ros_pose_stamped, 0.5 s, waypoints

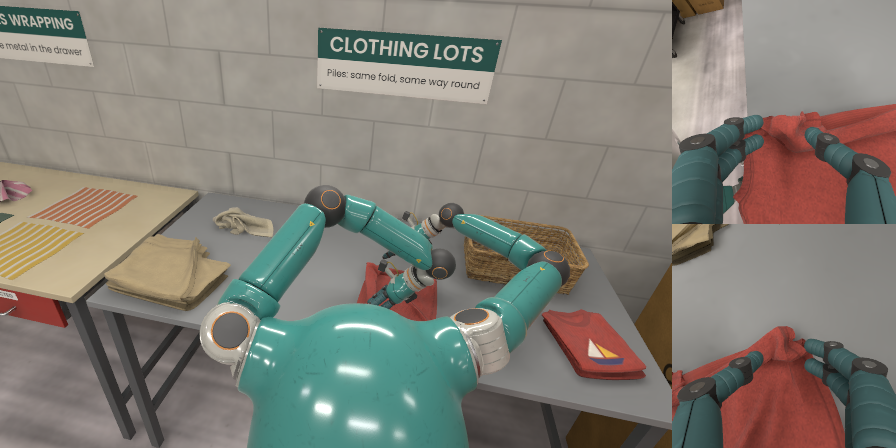R 598 -163 95, 20 65 -73, 84 -50 -21, 43, tips 0 -30 146, 12 29 147, -12 29 147. L 332 -62 108, 19 63 -76, 89 -44 -14, 43, tips 0 31 145, 12 -29 146, -12 -29 146. Base. Camera -430 81 828, 85 -5 -52, -4 -100 4
right_pose: {position: {x: 0.5979, y: -0.1628, z: 0.0950}, orientation: {x: -0.827, y: -0.425, z: -0.258, w: 0.262}}
right_gripper: {position: 0.0426}
right_thumb: {thumb_x: 0.0000, thumb_y: -0.0304, thumb_z: 0.1455}
right_index: {index_x: 0.0115, index_y: 0.0292, index_z: 0.1468}
right_middle: {middle_x: -0.0115, middle_y: 0.0295, middle_z: 0.1467}
left_pose: {position: {x: 0.3321, y: -0.0617, z: 0.1081}, orientation: {x: -0.809, y: -0.473, z: -0.256, w: 0.236}}
left_gripper: {position: 0.0427}
left_thumb: {thumb_x: 0.0000, thumb_y: 0.0306, thumb_z: 0.1454}
left_index: {index_x: 0.0115, index_y: -0.0293, index_z: 0.1464}
left_middle: {middle_x: -0.0115, middle_y: -0.0290, middle_z: 0.1465}
base: {forward: 0.0000, left: 0.0000, turn_left: 0.000}

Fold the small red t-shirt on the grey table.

right_pose: {position: {x: 0.5892, y: -0.1717, z: 0.1081}, orientation: {x: -0.907, y: -0.324, z: -0.162, w: 0.216}}
right_gripper: {position: 0.0430}
right_thumb: {thumb_x: 0.0000, thumb_y: -0.0303, thumb_z: 0.1455}
right_index: {index_x: 0.0115, index_y: 0.0297, index_z: 0.1469}
right_middle: {middle_x: -0.0115, middle_y: 0.0299, middle_z: 0.1470}
left_pose: {position: {x: 0.3420, y: -0.0351, z: 0.1247}, orientation: {x: -0.883, y: -0.395, z: -0.167, w: 0.189}}
left_thumb: {thumb_x: 0.0000, thumb_y: 0.0304, thumb_z: 0.1454}
left_index: {index_x: 0.0115, index_y: -0.0292, index_z: 0.1465}
left_middle: {middle_x: -0.0115, middle_y: -0.0287, middle_z: 0.1464}
